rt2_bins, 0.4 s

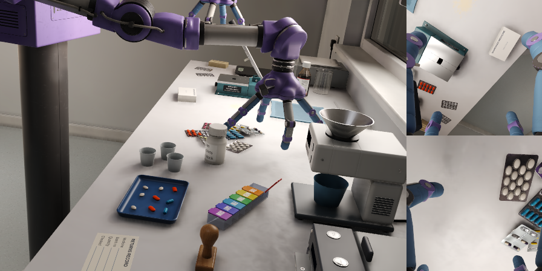R 767 -13 44, 4 -4 -100, -50 87 -6, 187, tips 0 -79 178, 146 0 158, 0 128 168, -146 0 157. L 444 406 231, 0 0 -100, 0 -100 0, 195, tips 0 110 179, 110 0 179, 0 -110 179, -110 0 179. Camera 901 -1203 478, -26 90 -36, 95 31 9

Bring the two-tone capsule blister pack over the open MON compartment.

0 125 131 113 132 122 126 5 128 128 128 128 128 128 128 130 127 128 128 128 128 128 128 128 128 128 0 128 128 128 128 128 128 128 128 128 128 128 128
